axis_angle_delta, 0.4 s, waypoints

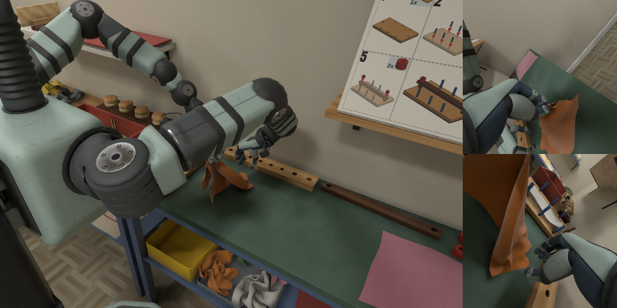R 567 -148 65, 1 1 -100, 0 100 1, 30, tips 13 18 104, 17 61 105, 3 61 105, -11 61 103. L 410 -121 163, -1 0 -100, 0 100 0, 0, tips 13 -33 105, 19 -41 105, 4 -40 106, -11 -39 102. Base. Camera -155 -554 694, 68 44 -58, 55 -83 2

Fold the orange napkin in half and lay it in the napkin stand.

right position: 0.0 0.0 0.0; gripper: 3.0; thumb: 0.0 0.0 -0.1; index: 0.0 0.0 0.0; middle: 0.0 0.1 0.0; ring: 0.0 0.0 0.0
left position: 2.3 1.3 5.3; rotation: 0.27 0.92 -0.30 0.1; thumb: 0.3 -2.7 -1.4; index: -0.3 1.4 -0.6; middle: 0.0 0.9 -0.5; ring: 0.0 0.0 0.0
base: 0.0 0.0 0.0
